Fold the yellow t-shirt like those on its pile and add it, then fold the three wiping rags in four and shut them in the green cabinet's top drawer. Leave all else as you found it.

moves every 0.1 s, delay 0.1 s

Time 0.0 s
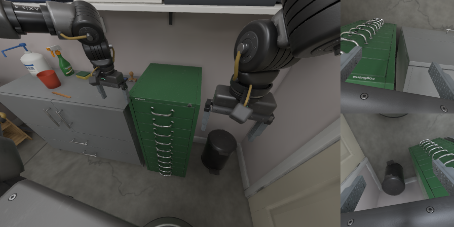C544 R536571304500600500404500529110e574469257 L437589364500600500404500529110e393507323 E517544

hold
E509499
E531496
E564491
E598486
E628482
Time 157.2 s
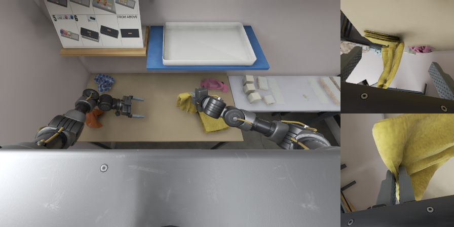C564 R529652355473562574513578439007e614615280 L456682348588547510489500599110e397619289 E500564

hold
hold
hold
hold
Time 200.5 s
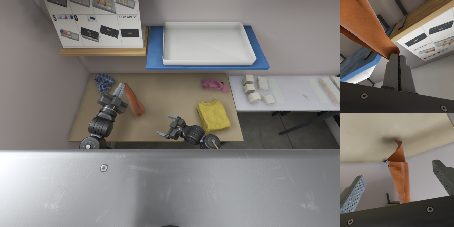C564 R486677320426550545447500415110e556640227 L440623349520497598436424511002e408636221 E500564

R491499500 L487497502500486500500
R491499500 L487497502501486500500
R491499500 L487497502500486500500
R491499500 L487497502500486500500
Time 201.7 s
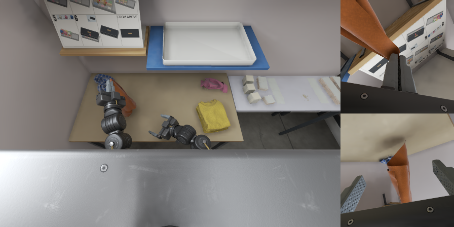C564 R476676320426550545447500415110e549640228 L425620351469497595439424478002e443640224 E500564

L496499500
hold
hold
hold
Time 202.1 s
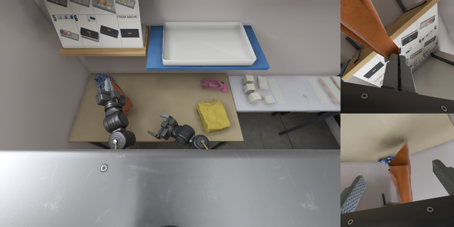C564 R475676320426550545447500415110e548640228 L424620351465497594440424475002e446639225 E500564

hold
hold
hold
hold
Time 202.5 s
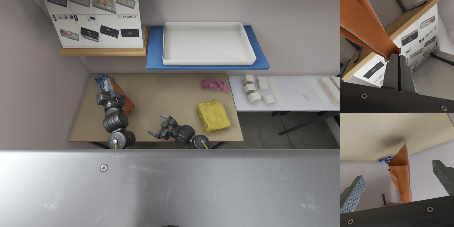C564 R475676320426550545447500415110e548640228 L424620351465497594440424475002e446639225 E500564

hold
hold
hold
hold
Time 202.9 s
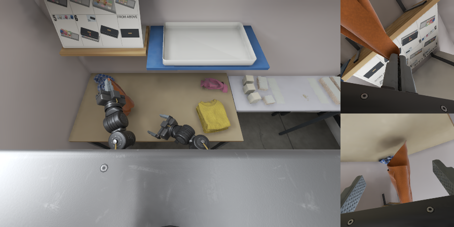C564 R475676320426550545447500415110e548640228 L424620351465497594440424475002e446639225 E500564

hold
hold
hold
hold
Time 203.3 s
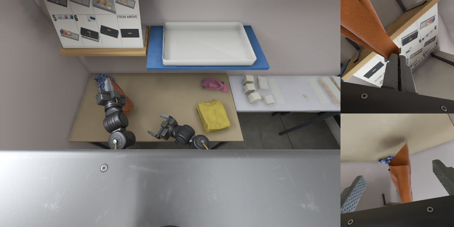C564 R475676320426550545447500415110e548640228 L424620351465497594440424475002e446639225 E500564

hold
hold
hold
hold
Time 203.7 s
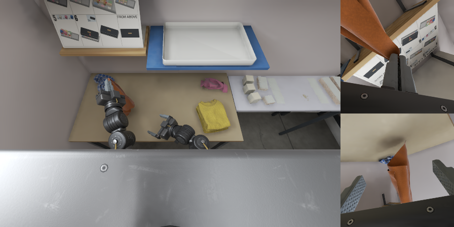C564 R475676320426550545447500415110e548640228 L424620351465497594440424475002e446639225 E500564

hold
hold
hold
hold
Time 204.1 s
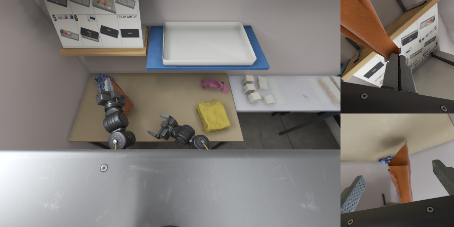C564 R475676320426550545447500415110e548640228 L424620351465497594440424475002e446639225 E500564

hold
hold
hold
hold
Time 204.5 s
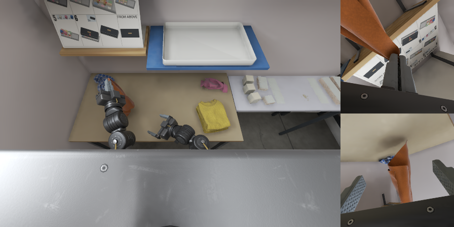C564 R475676320426550545447500415110e548640228 L424620351465497594440424475002e446639225 E500564

hold
hold
hold
hold
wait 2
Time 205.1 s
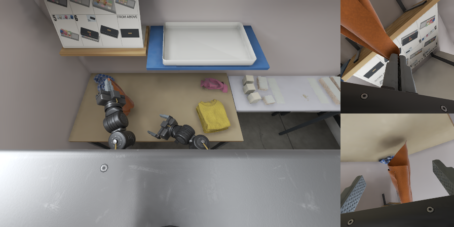C564 R475676320426550545447500415110e548640228 L424620351465497594440424475002e446639225 E500564

hold
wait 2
R511501497499501498460e502499494 L511500497500506500500
R523501495497502496460 L523499493500513500500
R532501493497503495460 L531500489499519500500
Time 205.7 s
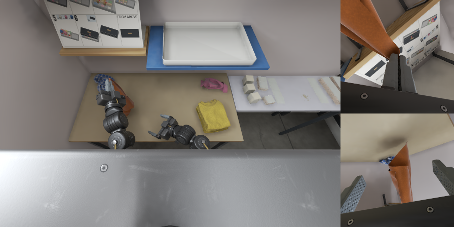C564 R477676319427551546447500415103e549640227 L426620350469497595439424478002e445640225 E500564

R532501492497503495460 L532500487499520500500
R532502493497503496460 L531500488499520500500
R531502494496503496473 L531500489500520500500
R531501494496503495500 L532500489500520500500
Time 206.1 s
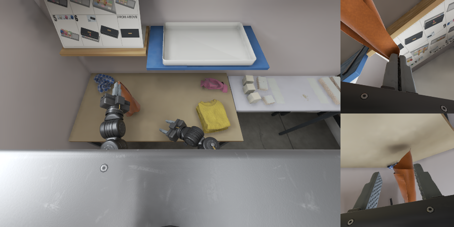C564 R489676317432557546444500417045e554640224 L438619346493498600435424494002e433639218 E500564

R531501494496503495500 L532500488499520500500
R531501493497503495500 L532499487499520500500
R532502493497503496500e515499492 L532500487499519500500
R532501493497503495500e515499492 L532500487499519500500
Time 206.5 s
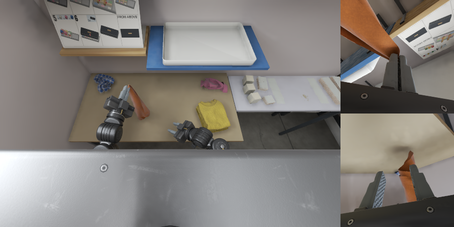C564 R501677314438564546440500420040e561640221 L450620342519499598436424512002e418637215 E500564

R532501494497503495500 L532500486499520500500
R531501494497503495500 L531500486499520500500
R531502493496503495500 L532500486499520500500
R530502494494504494500 L538502483499520501500
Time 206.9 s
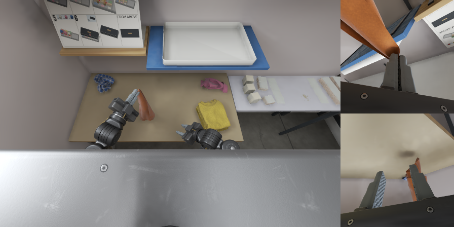C564 R513677312444569546437500422040e568639218 L462619336542500591440425528002e405635218 E500564

R530502494492504492500 L545505479499520501500
R529502495491504491500 L550507476499520501500
R530502495491504490500 L552507475499520501500
R529502495491504490500 L552506475499520501500
